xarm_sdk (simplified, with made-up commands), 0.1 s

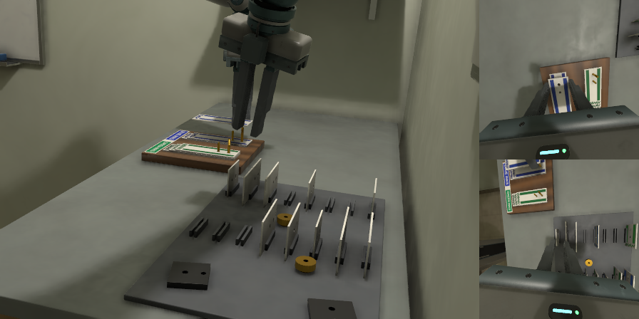R 595 -329 136, -2 28 -96, 68 -70 -22, 22. L 686 -52 78, 0 0 -100, -57 -82 0, 50. Base. Camera 292 -1109 338, 33 89 -30, 94 -33 6
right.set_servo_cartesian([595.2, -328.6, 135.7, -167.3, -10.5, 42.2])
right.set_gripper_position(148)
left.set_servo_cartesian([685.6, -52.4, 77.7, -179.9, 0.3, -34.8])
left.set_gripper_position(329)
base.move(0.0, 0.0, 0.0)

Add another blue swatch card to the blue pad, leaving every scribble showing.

right.set_servo_cartesian([600.7, -332.5, 113.8, -177.2, -2.9, 51.9])
left.set_servo_cartesian([685.8, -52.0, 76.6, -179.8, 0.2, -34.8])
left.set_gripper_position(289)
base.move(0.0, -0.1, 0.0)
